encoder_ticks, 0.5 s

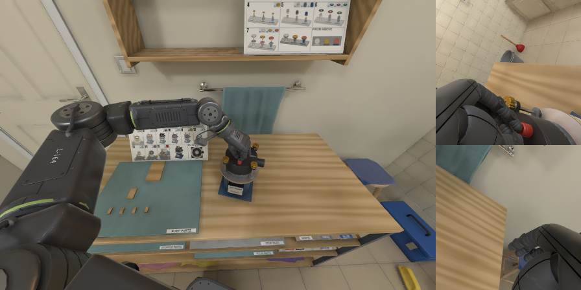R joints 28 104 -4 120 96 -72 30, 418 -385 383, 0 0 -100, 100 0 0, 81, tips 13 -10 103, 18 89 104, 3 90 105, -11 90 102, -24 88 86. L joints 96 45 -94 106 108 -51 -45, 493 63 240, 24 -3 -97, 11 99 0, 1, tips 13 -32 104, 19 -45 105, 5 -47 105, -8 -34 56, -18 -33 50. Torso joints 719. Base. Head 18 42. Camera 132 24 617, 71 23 -67, 31 -95 0
2362,3229,2008,3411,3137,1230,2384,81,13,-10,103,18,89,104,3,90,105,-11,90,102,-24,88,86,3136,2557,975,3257,3276,1462,1538,1,13,-32,104,19,-45,105,5,-47,105,-8,-34,56,-18,-33,50,719,0,0,2048,2252,2525

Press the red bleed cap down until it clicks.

2351,3229,2017,3409,3137,1230,2385,81,13,-10,103,18,89,104,3,90,105,-11,90,102,-24,88,86,3131,2558,974,3255,3274,1465,1534,3,13,-33,104,20,-49,106,6,-46,106,-8,-34,56,-17,-33,50,719,0,0,2048,2252,2525
